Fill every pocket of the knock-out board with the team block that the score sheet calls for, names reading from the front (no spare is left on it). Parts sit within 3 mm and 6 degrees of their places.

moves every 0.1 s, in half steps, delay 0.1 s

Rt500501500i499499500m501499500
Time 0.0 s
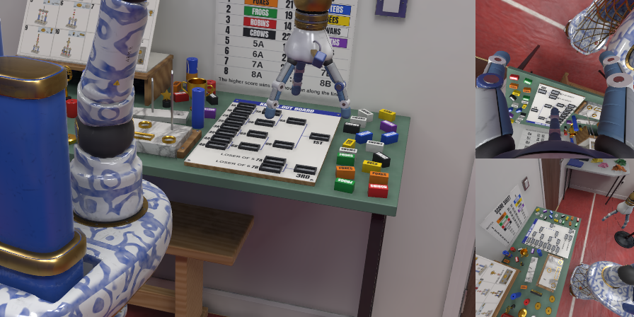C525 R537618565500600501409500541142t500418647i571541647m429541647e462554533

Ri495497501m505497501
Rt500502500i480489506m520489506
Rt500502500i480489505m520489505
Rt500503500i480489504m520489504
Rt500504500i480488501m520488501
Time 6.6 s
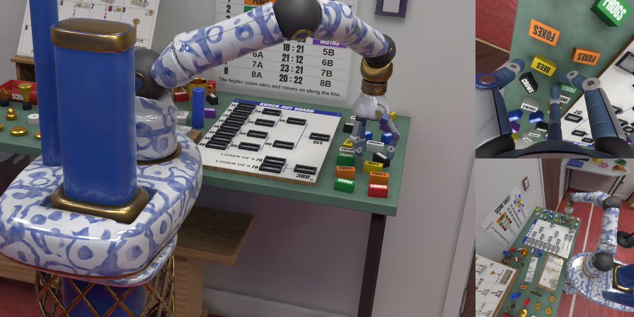C525 R587677645499600501407499536045t500440647i513508647m487508647e533583592

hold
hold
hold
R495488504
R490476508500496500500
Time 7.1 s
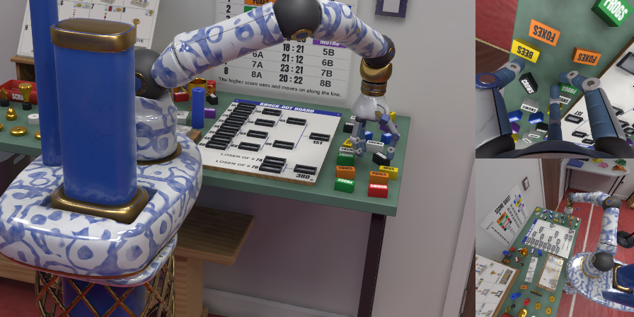C525 R587677645500600500407500536045t500440647i513508647m487508647e533583592

R484466518500490500500
R480464524500488500500
R481476521500490500500
R488492514500494500500
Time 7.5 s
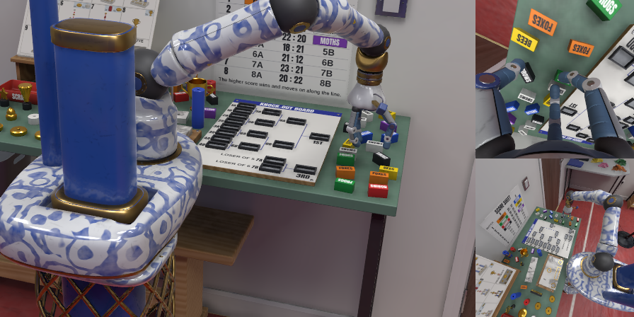C525 R583670649500600500404500530045t500440647i513508647m487508647e531578593

R496498506
R499500503501498502500e498496505
Re497496503
R500500500500500500500
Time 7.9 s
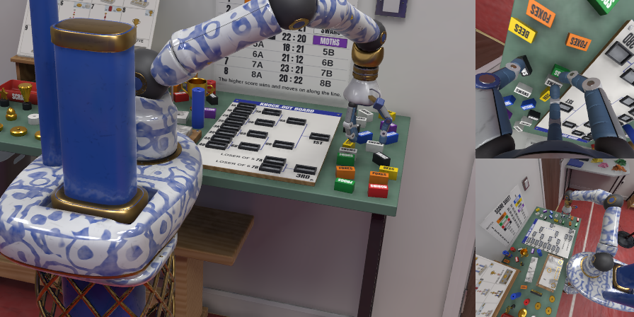C525 R582670650500600501404500527045t500440647i513508647m487508647e530578594

B501500500
B506503500
B513506500
B515508500
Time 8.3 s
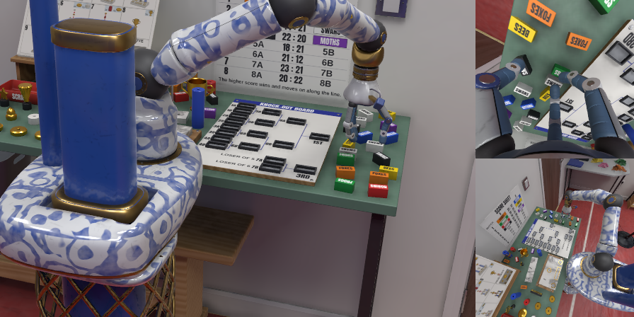C525 R582670652500600501404500527045t500440647i513508647m487508647e530578597

B511506500
hold
hold
hold
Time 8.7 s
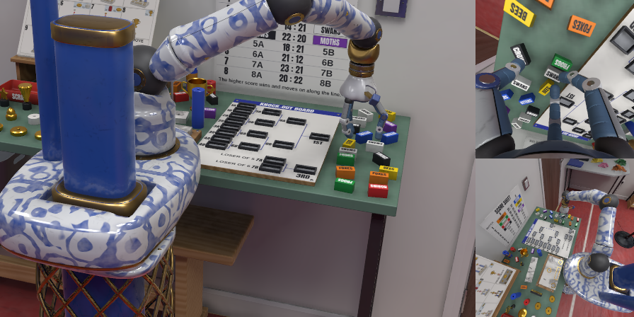C525 R581670657500600500404500527045t500440647i513508647m487508647e529578600

hold
R494502507
R488508514
R475524528
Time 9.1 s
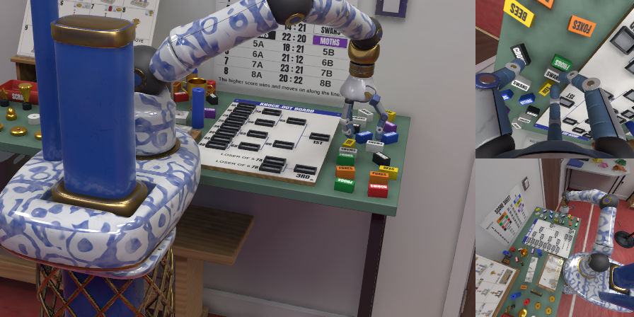C525 R580670657500600501404500528045t500440647i513508647m487508647e529578601

R466538538
R473536533
R484526518
R490514508
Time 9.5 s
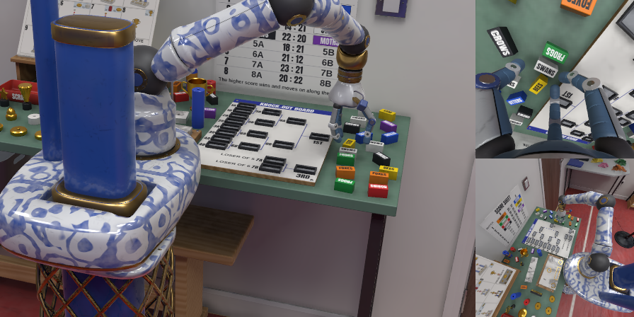C525 R575676664500600500404500528045t500440647i513508647m487508647e530579604

hold
hold
hold
hold
R499510498500498500500
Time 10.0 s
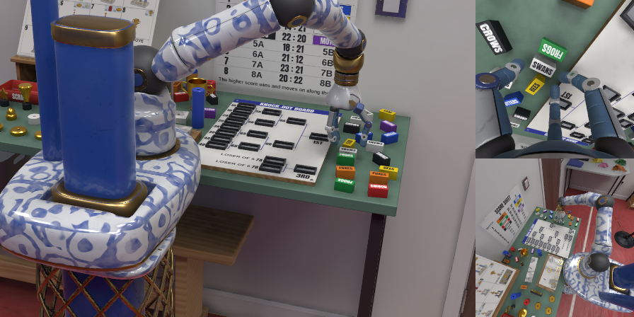C525 R573678665500600501404500527045t500440647i513508647m487508647e531580604

R499520498
R500524500
R500524500
R500518500
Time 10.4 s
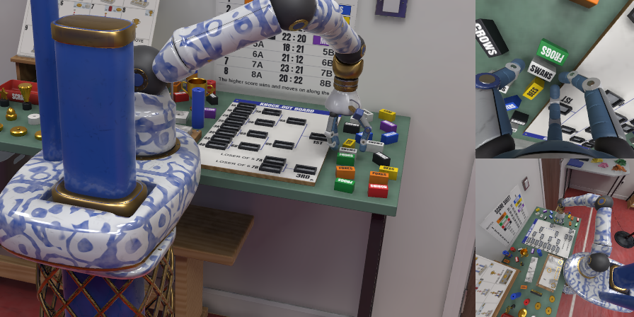C525 R573682664500600501404499527045t500440647i513508647m487508647e532582605

R500510500
R500504500
hold
hold
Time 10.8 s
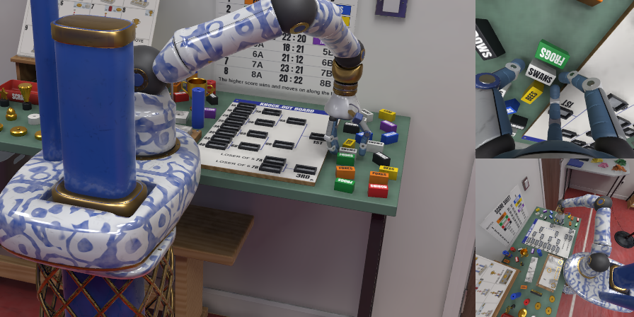C525 R573685664500600501404500527045t500440647i513508647m487508647e532583605

hold
Rt500512500i495497498m505497498
hold
Rt500512500
Rt500512499i496497499m504497499
